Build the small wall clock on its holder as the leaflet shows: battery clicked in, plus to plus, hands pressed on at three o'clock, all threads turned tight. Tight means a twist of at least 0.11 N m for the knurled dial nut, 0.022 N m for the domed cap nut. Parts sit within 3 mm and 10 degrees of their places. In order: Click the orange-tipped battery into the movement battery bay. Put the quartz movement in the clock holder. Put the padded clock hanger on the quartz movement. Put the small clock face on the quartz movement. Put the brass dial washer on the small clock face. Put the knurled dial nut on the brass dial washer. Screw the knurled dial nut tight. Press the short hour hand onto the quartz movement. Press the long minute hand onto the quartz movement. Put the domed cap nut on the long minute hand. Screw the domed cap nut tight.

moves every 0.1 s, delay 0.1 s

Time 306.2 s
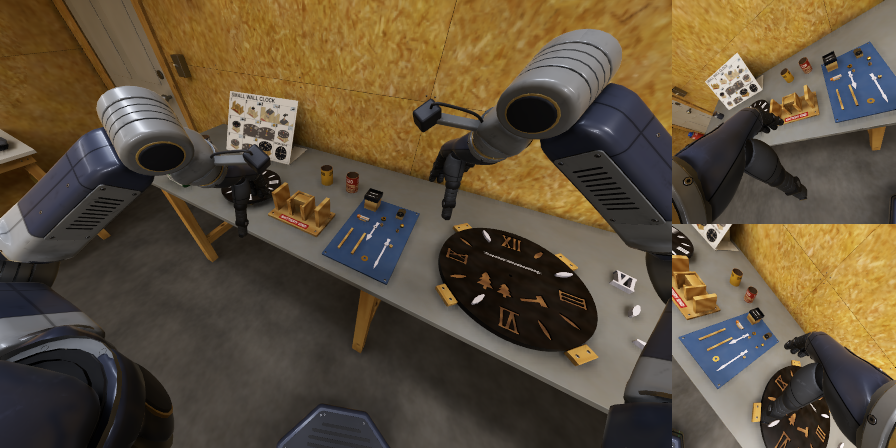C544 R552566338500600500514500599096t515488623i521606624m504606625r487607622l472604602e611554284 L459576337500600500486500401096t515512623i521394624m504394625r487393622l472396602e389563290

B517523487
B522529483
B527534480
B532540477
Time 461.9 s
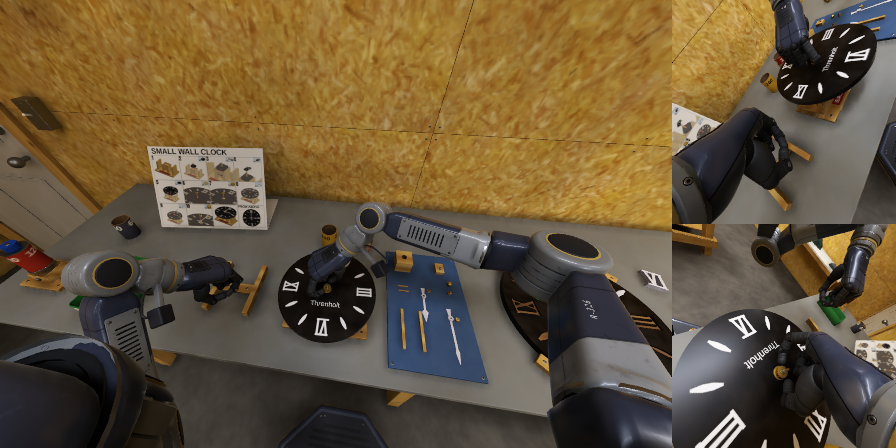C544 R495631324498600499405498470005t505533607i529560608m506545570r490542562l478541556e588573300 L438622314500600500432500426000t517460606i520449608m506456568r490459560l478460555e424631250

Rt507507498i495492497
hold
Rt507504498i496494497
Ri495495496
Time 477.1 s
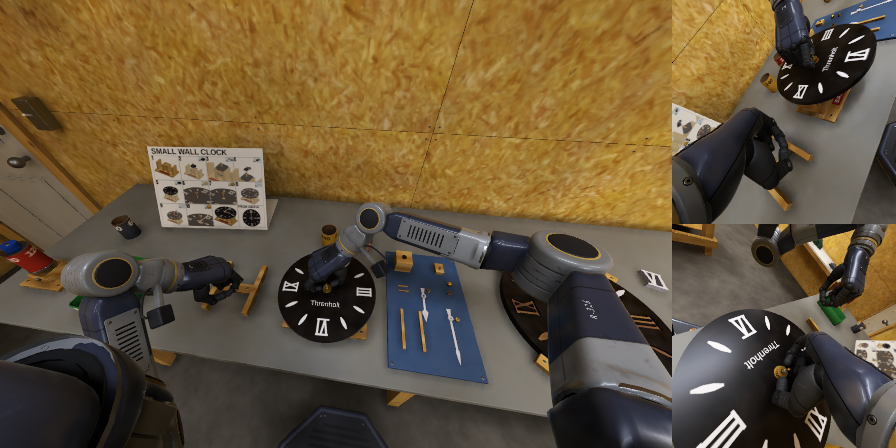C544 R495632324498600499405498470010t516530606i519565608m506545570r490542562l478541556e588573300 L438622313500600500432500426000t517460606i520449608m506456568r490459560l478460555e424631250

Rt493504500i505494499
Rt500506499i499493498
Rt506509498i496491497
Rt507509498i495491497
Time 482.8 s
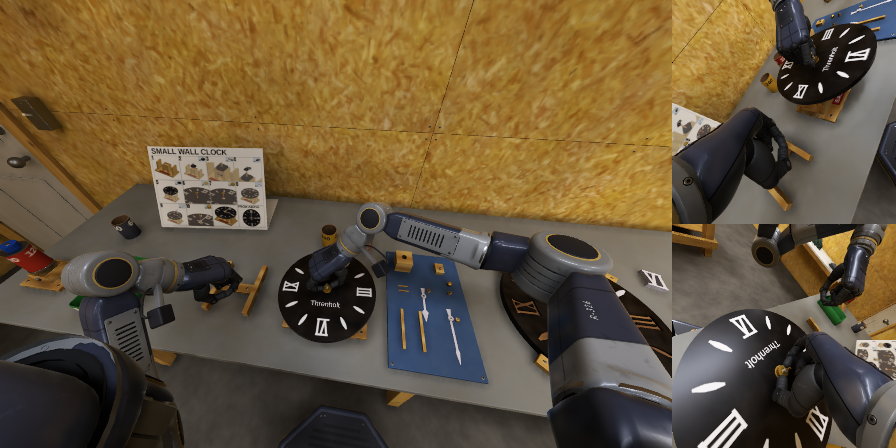C544 R495632324498600499404498470005t518532606i518561608m507545563r490542556l478541551e588574300 L438622313500600500432500426000t516459605i519450608m507455563r490457556l478458551e424631250

Rt495498500i504503500m500500503r500500503l501499502
Rt491500500i508499500l501500502
Rt489502500i510496500m500500502r500500502
Rt492503500i507495500
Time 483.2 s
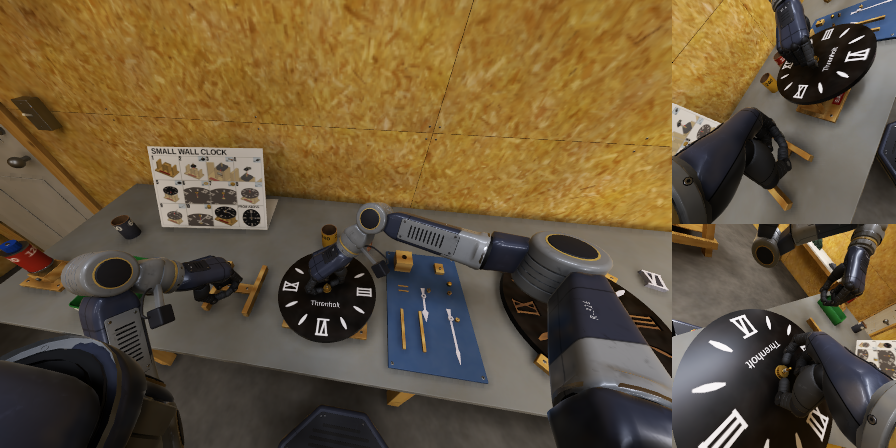C544 R495632324498600498404498470009t511530606i524564608m507545566r490541560l479540554e588574300 L438622313500600500432500426000t516459605i519450608m507455563r490457556l478458551e424631250

Rt498505499i502494499m500500502l500500501
Rt504508499i497492498r500500501
Rt507510498i495491497
Rt506506499
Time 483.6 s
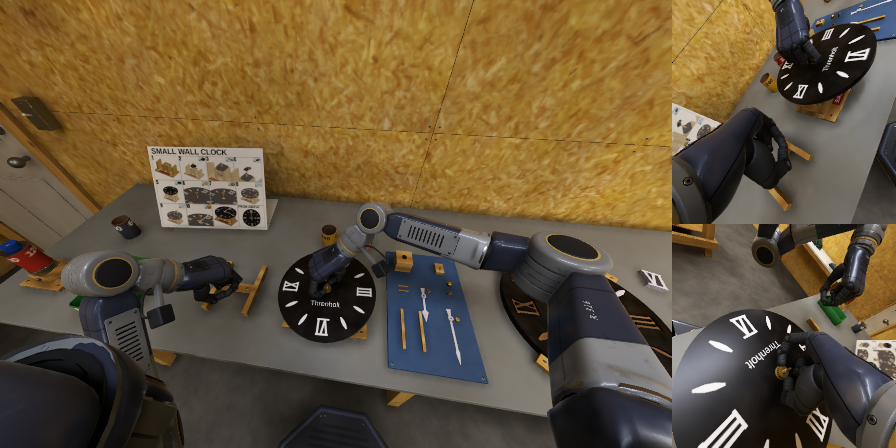C544 R495632324498600498404498470000t508536606i528557607m506545568r490541561l478540555e588574300 L438622314500600500432500426000t516459605i519450608m507455563r490457556l478458551e424631250

Rt506505498i495494497r500499501
Rt507505497l500500501
Rt507505497i494494496m500500501
Rt508505497i495494496
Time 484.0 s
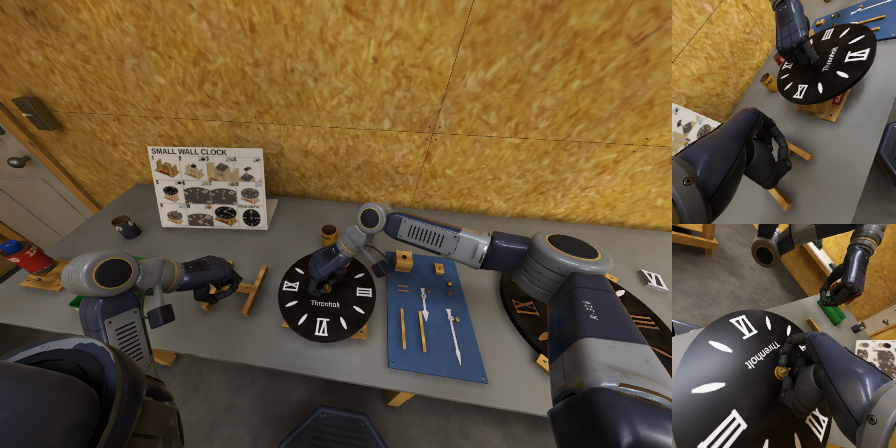C544 R495632324498600499404498470002t510535606i526559609m506545568r490540562l478540555e588574300 L438622314500600500432500426000t516459605i519450608m507455563r490457556l478458551e424631250

Rt508506497i495494496
Rt508506496
Rt507507496
Rt506507496
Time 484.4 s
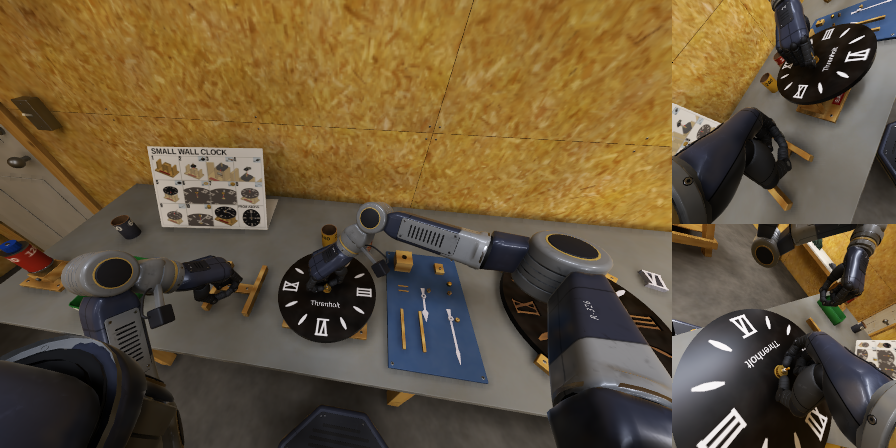C544 R495632324498600499404498470004t515533607i519561609m506545569r490540562l478540556e588574300 L438622313500600500432500426000t516459605i519450608m507455563r490457556l478458551e424631250

Rt504499499i499501499
Rt503498499i498504499
Rt502497499
Rt498498500i502503500
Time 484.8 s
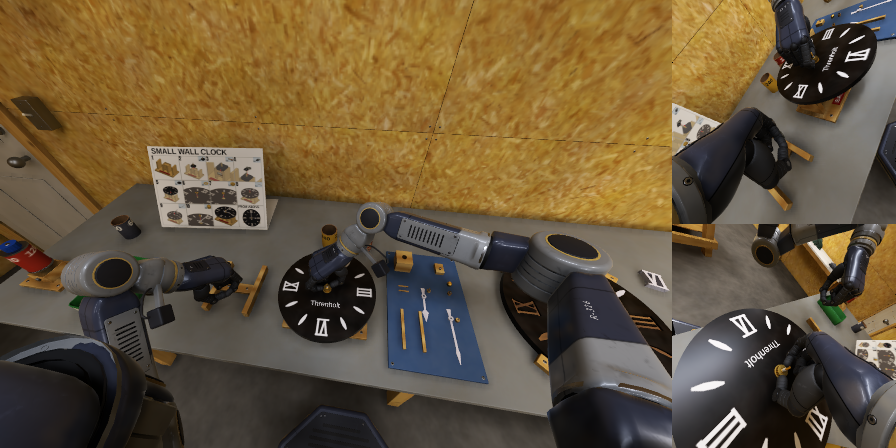C544 R495632324498600498405498470007t518532606i518563608m506545569r490540562l478540556e588574300 L438622313500600500432500426000t516459605i519450608m507455563r490457556l478458551e424631250

Rt493499500i507500500
Rt489501500i511497500
Rt489502500i510496500
Rt494504500i504495500r500500501
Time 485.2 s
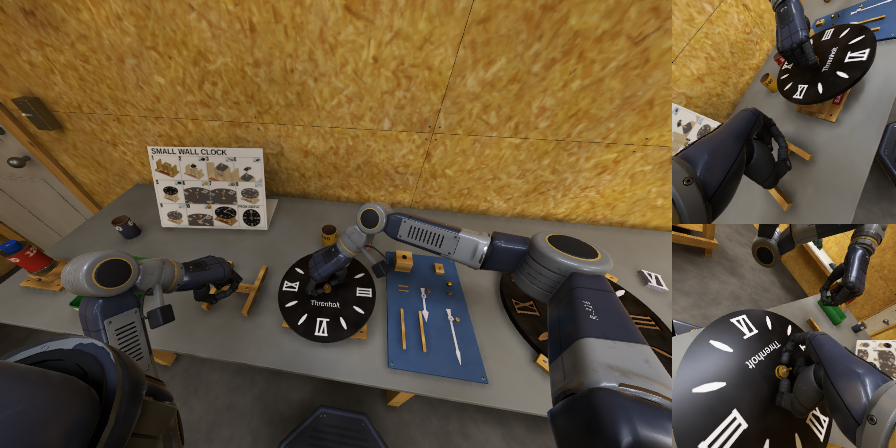C544 R495632324498600498405498470008t510531606i526563608m506545569r490540562l478540556e588574300 L438622313500600500432500426000t516459605i519450608m507455563r490457556l478458551e424631250

Rt501507499i498493498
Rt506510498i495491497
Rt507507498i495492497
hold
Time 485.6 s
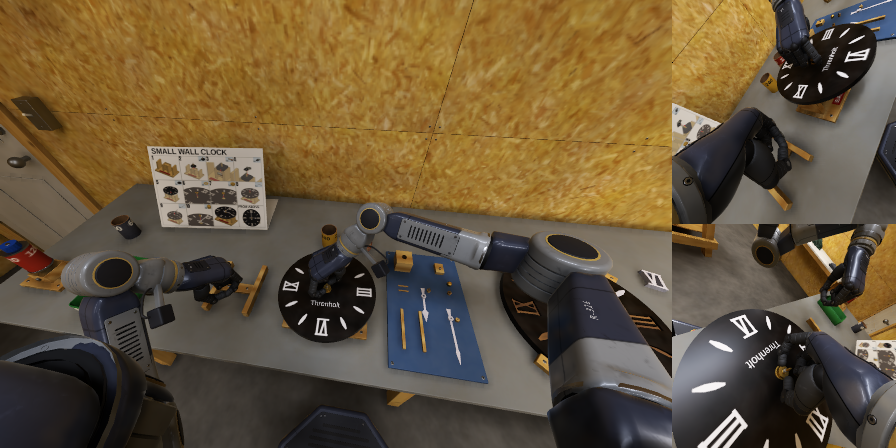C544 R495632324498600499404498470000t508536606i528558608m506545569r490540563l478540556e588574300 L438622314500600500432500426000t516459605i519450608m507455563r490457556l478458551e424631250

Rt506505498
Rt507505497i495494496
Rt508505497
Rt509505497i495494496
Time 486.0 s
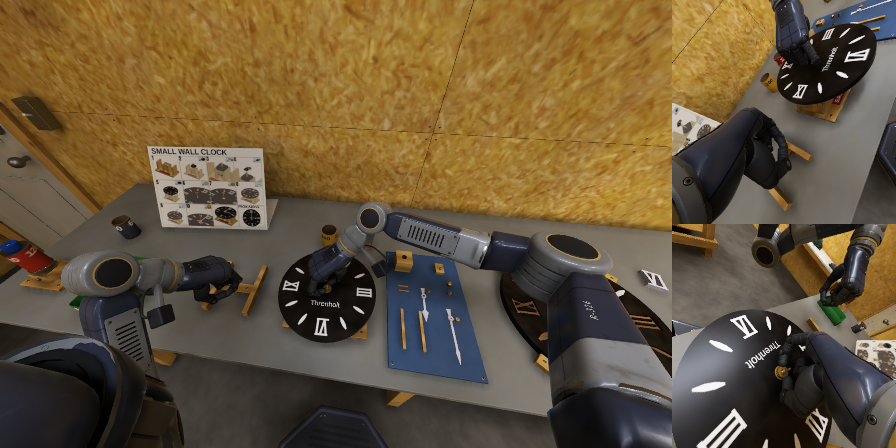C544 R495632324498600499405498470002t510535606i525559609m506545569r490540563l478540556e588574300 L438622314500600500432500426000t516459605i519450608m507455563r490457556l478458551e424631250

Rt509506497i496493496
Rt508506496i496493496
Rt507507496
Rt505506496
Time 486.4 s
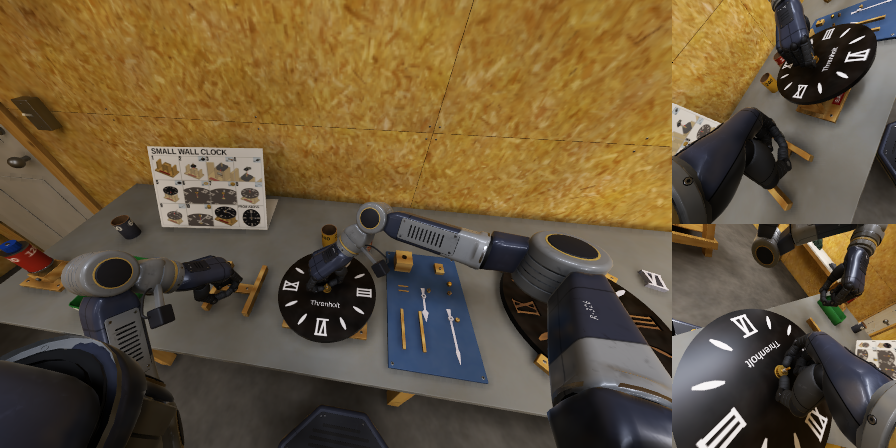C544 R495632324498600499405498470004t515534607i519561609m506545569r490540563l478540556e588574300 L438622313500600500432500426000t516459605i519450608m507455563r490457556l478458551e424631250

Rt504503498i501497498
Rt503499499i500502499
Rt503497500i499505500
hold
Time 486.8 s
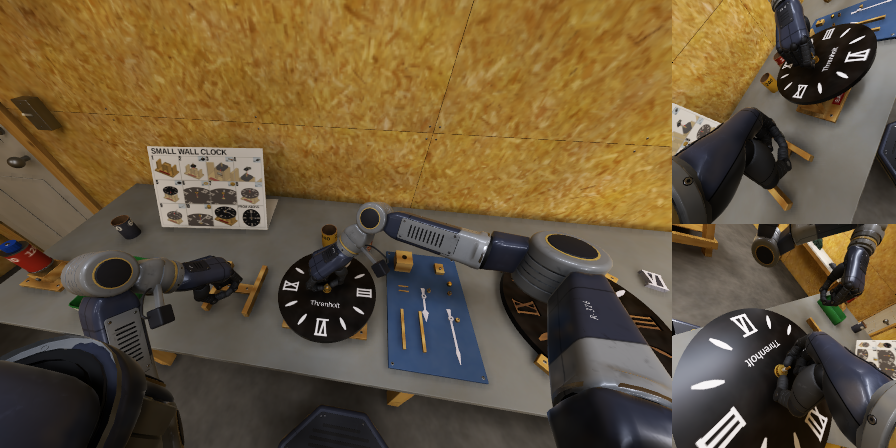C544 R495632324498600499405498470006t517533606i518562608m507545569r490540563l478540556e588574300 L438622313500600500432500426000t516459605i519450608m507455563r490457556l478458551e424631250

Rt501498500
Rt499499500i500501500
hold
Rt500500501
Rt500499500m500499503r500500502l500499502
Rt499498500i500501500m500499505l501498503
